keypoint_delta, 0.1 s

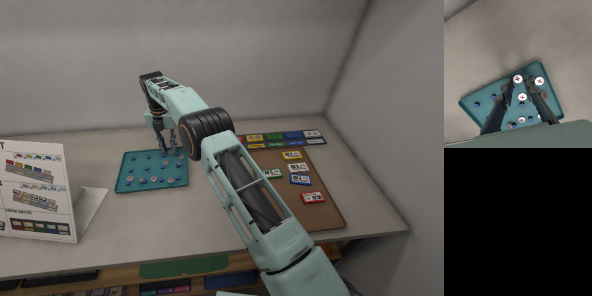R -217 601 610, 0 100 0, 100 0 -8, 28. Base. Camera 638, 0 70 71, 100 0 0

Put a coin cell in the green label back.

R500506501500500499500500501
